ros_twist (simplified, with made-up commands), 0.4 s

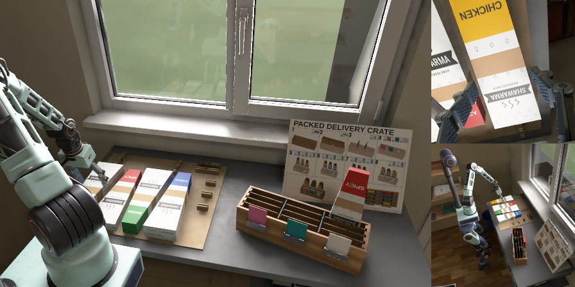R 463 266 73, 25 0 -97, 0 100 0, 91. Base. Camera -342 -384 846, 82 18 -55, 21 -98 -1

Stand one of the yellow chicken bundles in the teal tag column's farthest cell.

twist: {linear: {x: 0.001, y: 0.001, z: -0.018}, angular: {x: 0.00, y: 0.00, z: 0.00}}
gripper: {position: 0.091}
cmd_vel: {linear: {x: 0.000, y: 0.000}, angular: {z: 0.000}}
